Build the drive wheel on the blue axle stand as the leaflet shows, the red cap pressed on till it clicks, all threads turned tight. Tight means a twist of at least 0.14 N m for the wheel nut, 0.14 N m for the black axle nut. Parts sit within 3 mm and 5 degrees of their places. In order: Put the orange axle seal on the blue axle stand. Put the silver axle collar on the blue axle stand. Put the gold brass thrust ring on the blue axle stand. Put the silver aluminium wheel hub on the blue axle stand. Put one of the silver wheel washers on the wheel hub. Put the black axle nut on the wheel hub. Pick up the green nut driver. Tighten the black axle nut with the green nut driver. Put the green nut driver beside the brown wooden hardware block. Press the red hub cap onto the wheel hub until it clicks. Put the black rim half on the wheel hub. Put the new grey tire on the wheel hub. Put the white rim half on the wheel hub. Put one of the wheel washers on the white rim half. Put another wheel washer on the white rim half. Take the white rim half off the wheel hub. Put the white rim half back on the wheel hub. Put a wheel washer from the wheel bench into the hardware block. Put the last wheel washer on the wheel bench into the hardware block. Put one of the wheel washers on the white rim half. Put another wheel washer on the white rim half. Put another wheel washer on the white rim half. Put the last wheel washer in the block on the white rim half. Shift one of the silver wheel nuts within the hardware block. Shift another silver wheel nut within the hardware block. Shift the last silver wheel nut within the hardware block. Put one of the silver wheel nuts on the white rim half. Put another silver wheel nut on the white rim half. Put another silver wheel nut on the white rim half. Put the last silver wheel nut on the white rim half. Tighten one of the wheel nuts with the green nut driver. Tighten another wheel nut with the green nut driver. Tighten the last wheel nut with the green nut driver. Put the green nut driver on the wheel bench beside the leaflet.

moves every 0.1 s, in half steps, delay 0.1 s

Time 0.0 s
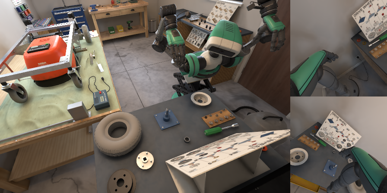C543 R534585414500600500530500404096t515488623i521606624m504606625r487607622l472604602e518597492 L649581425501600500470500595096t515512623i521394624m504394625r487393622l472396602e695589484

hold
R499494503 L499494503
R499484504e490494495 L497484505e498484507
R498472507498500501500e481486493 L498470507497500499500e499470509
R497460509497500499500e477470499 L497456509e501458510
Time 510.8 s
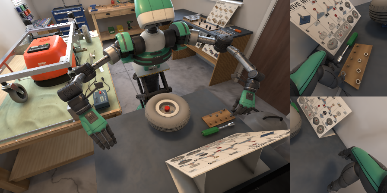C543 R449621325500600500574500433095t515492624i521602626m504602625r488603622l473600604e404600415 L616657377479598503534504594013t515473624i516434625m507457574r491460566l478461560e625599479

L499532497
L500526500
hold
L499504502
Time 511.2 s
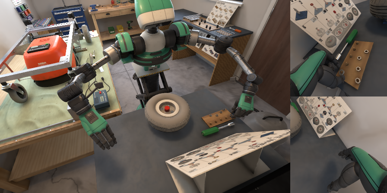C543 R449621325500600500574500433095t515492624i521602626m504602625r488603622l473600604e404600415 L616663377479598503534504594013t515473624i516434625m507457574r491460566l478461560e624601477

hold
L500500500
Lt500498500i500501500
Lt500496500i500503500
hold
Lt500497500i500503500
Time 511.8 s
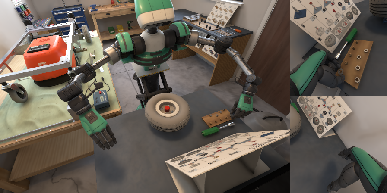C543 R449621325500600500574500433095t515492624i521602626m504602625r488603622l473600604e404600415 L616664377479598503534504594011t515471624i516435625m507457574r491460566l478461560e624601477

Lt500497500i500503500
Li500503500
Lt500501500i499500500
Lm500500499r500500499l501500499
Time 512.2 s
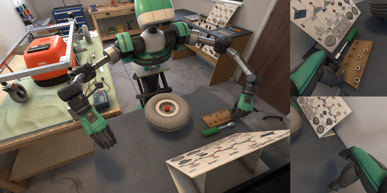C543 R449621325500600500574500433095t515492624i521602626m504602625r488603622l473600604e404600415 L616664377479598503534504594007t515468624i516437625m507457574r491460566l478461560e624601477

Lt500499500i500501500
hold
Lm500500499
Li500502500
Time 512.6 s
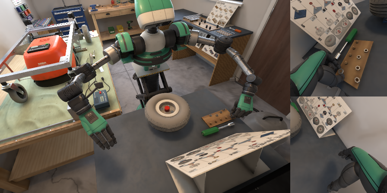C543 R449621325500600500574500433095t515492624i521602626m504602625r488603622l473600604e404600415 L616664377479598503534504594007t515469624i515437626m507457573r491460565l479461559e624601477

hold
Lt500498500
Li500502499
hold
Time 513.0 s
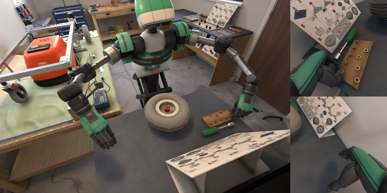C543 R449621325500600500574500433095t515492624i521602626m504602625r488603622l473600604e404600415 L616664377479598503534504594007t515469624i515438626m507457572r491460565l479461559e624601477

hold
hold
hold
L500496500
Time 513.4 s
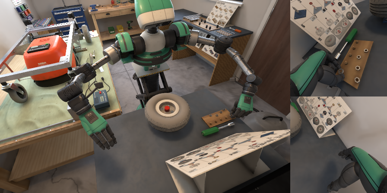C543 R449621325500600500574500433095t515492624i521602626m504602625r488603622l473600604e404600415 L616664377479598503534504594006t515469625i515438625m507457572r491460565l479461559e624601477

L500494500
L500490500
L499484502
L495468502500498500500
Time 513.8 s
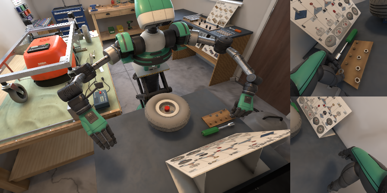C543 R449621325500600500574500433095t515492624i521602626m504602625r488603622l473600604e404600415 L616663377479598503534504594006t515469625i515438625m507457572r491460565l479461559e624601478

L488454501500494500500
L471452500500484500500
L452456501500474500500
L438462501500468500500e509462528
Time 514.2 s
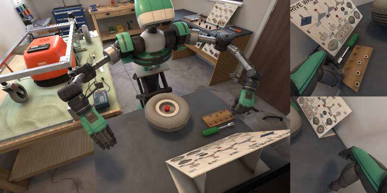C543 R449621325500600500574500433095t515492624i521602626m504602625r488603622l473600604e404600415 L613655377479598502529504596006t515469625i515438625m507457572r491460565l479461559e626597480

L434464501500464500500
L432468501499462502500
L430470500501462503500
L429470502502462501500
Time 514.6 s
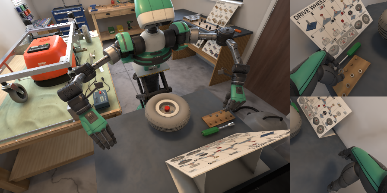C543 R449621325500600500574500433095t515492624i521602626m504602625r488603622l473600604e404600415 L600648377480598497504504600006t515469625i515438625m507457572r491460565l479461559e627590485

L429470502502462501500
L430468500499462502500
L430468500499462502500
L430468500500462500500e485474460
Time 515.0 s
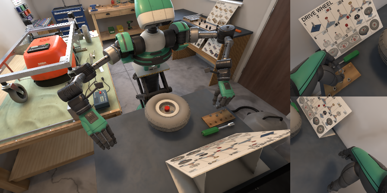C543 R449621325500600500574500433095t515492624i521602626m504602625r488603622l473600604e404600415 L586642378481598492478504597006t515469625i515438625m507457572r491460565l479461559e626586482

L430470500500462500500e477472448
L430472500502462501500e471476441
L428472499501462503500e465476436
L428478501502464501500e456476430
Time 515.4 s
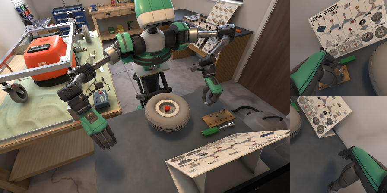C543 R449621325500600500574500433095t515492624i521602626m504602625r488603622l473600604e404600415 L572635378484598486452504588006t515469625i515438625m507457572r491460565l479461559e622581473

L427484503500464500500e450476430
L426486500500462500500
L426490500500462500500
L423496501502462501500
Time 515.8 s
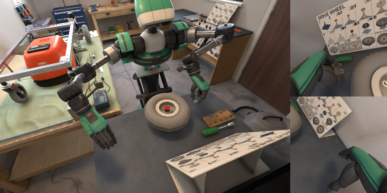C543 R449621325500600500574500433095t515492624i521602626m504602625r488603622l473600604e404600415 L557631379488598482431505572006t515469625i515438625m507457572r491460565l479461559e611576459

L423498501502464501500
L428500501502466501500
L436504500500468500500e428500451
L454512499499478502500e444504464
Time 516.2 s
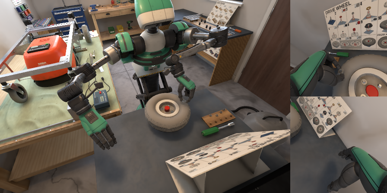C543 R449621325500600500574500433095t515492624i521602626m504602625r488603622l473600604e404600415 L542631379493598480414504551006t515469625i515438625m507457572r491460565l479461559e595576446

L474520499500488500500e468510479
L491516500e490506493
hold
L502500501499500502500
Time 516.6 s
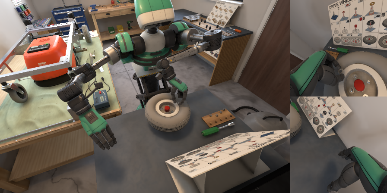C543 R449621325500600500574500433095t515492624i521602626m504602625r488603622l473600604e404600415 L535634379496598480409504541006t515469625i515438625m507457572r491460565l479461559e587577441

hold
hold
L483500490
L462500481
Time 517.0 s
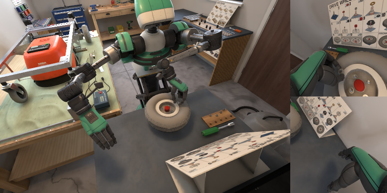C543 R449621325500600500574500433095t515492624i521602626m504602625r488603622l473600604e404600415 L535634379495598479409504541006t515469625i515438625m507457572r491460565l479461559e587577441

L439502469
L429504462500498500500
L435514465
L450526474e446540478
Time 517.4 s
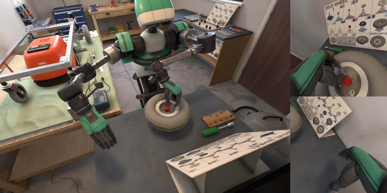C543 R449621325500600500574500433095t515492624i521602626m504602625r488603622l473600604e404600415 L524634374495598480409504541006t515469625i515438625m507457572r491460565l479461559e576579437

L474534484e473552486
L492532494e490544493
L498518499e499526497
hold
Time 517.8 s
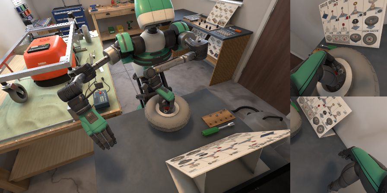C543 R449621325500600500574500433095t515492624i521602626m504602625r488603622l473600604e404600415 L517640370495598480409504540006t515469625i515438625m507457572r491460565l479461559e568587434

L499502502
hold
hold
L500502500
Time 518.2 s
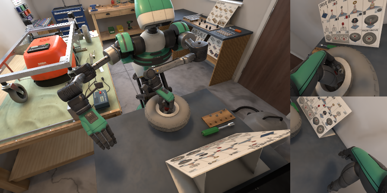C543 R449621325500600500574500433095t515492624i521602626m504602625r488603622l473600604e404600415 L517641370495598479409504540006t515469625i515438625m507457572r491460565l479461559e569588434

L500504500
L500506500
hold
L499502502
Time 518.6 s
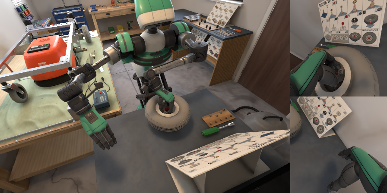C543 R449621325500600500574500433095t515492624i521602626m504602625r488603622l473600604e404600415 L517642370495598479409504540006t515469625i515438625m507457572r491460565l479461559e568589434

L499502502
hold
L500500500
hold
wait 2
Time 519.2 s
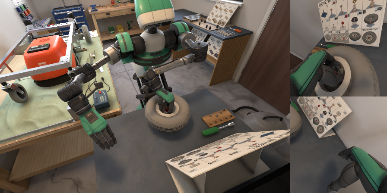C543 R449621325500600500574500433095t515492624i521602626m504602625r488603622l473600604e404600415 L517643370495598479409504540006t515469625i515438625m507457572r491460565l479461559e568589434

L503498499
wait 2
L499500502
hold
L500502500
hold
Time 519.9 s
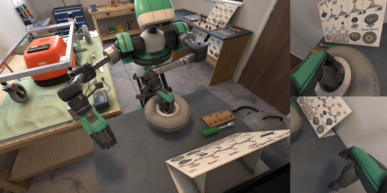C543 R449621325500600500574500433095t515492624i521602626m504602625r488603622l473600604e404600415 L517643370495598479409504540006t515469625i515438625m507457572r491460565l479461559e569589434

hold
L500500500
hold
L499502502
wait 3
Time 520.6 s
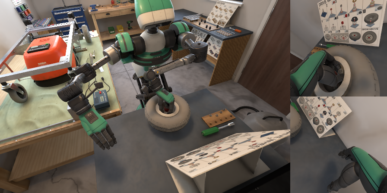C543 R449621325500600500574500433095t515492624i521602626m504602625r488603622l473600604e404600415 L517643370495598479409504540006t515469625i515438625m507457572r491460565l479461559e568590434

hold
hold
L500500500
hold
hold
L500500500
L500502500
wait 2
L502500501
